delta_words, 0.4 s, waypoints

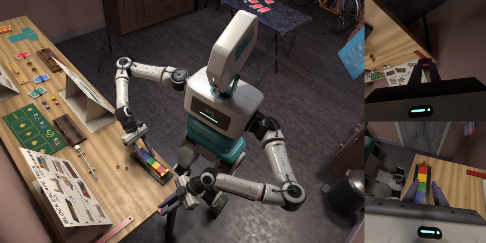R -76 1097 686, 49 75 -44, -67 1 -74, 44. L 5 1054 409, -66 71 -24, 34 0 -94, 21. Base. Camera 1192, 6 76 65, 100 -8 0

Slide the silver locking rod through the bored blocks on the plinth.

R left 139 down 5 away 34 tipaway 15 cw 3 tipleft 13 L right 0 close 21 B500500500
